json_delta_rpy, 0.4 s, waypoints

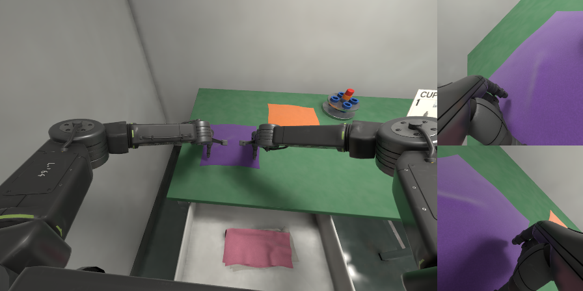R 596 -102 877, -1 0 -100, 100 2 -1, 60, tips 12 -10 103, 12 87 104, 5 37 62, -8 34 56, -18 33 50. L 590 86 877, -2 0 -100, -100 -1 2, 61, tips 13 11 103, 13 -89 104, 5 -36 63, -8 -33 56, -18 -33 50. Base. Head 5 50. Camera 132 7 1440, 64 6 -77, 9 -100 0

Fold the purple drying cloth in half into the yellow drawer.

{"right": {"position": {"x": 37.4, "y": -1.3, "z": -11.1}, "rotation": {"roll": 0.1, "pitch": -1.4, "yaw": -0.1}, "thumb": {"thumb_x": 0.0, "thumb_y": -0.2, "thumb_z": 0.4}, "index": {"index_x": -0.2, "index_y": 2.1, "index_z": -0.1}, "middle": {"middle_x": 0.0, "middle_y": -0.4, "middle_z": 0.3}, "ring": {"ring_x": 0.0, "ring_y": 0.3, "ring_z": 0.0}, "little": {"little_x": 0.3, "little_y": 0.2, "little_z": 0.8}}, "left": {"position": {"x": 39.8, "y": -2.0, "z": -11.1}, "rotation": {"roll": 0.3, "pitch": -1.4, "yaw": 0.4}, "thumb": {"thumb_x": -0.1, "thumb_y": 0.1, "thumb_z": 0.2}, "index": {"index_x": -0.2, "index_y": -0.2, "index_z": 0.1}, "middle": {"middle_x": 0.0, "middle_y": 0.0, "middle_z": -0.1}, "ring": {"ring_x": -0.1, "ring_y": -0.2, "ring_z": 0.3}, "little": {"little_x": 0.1, "little_y": -0.3, "little_z": -0.2}}}
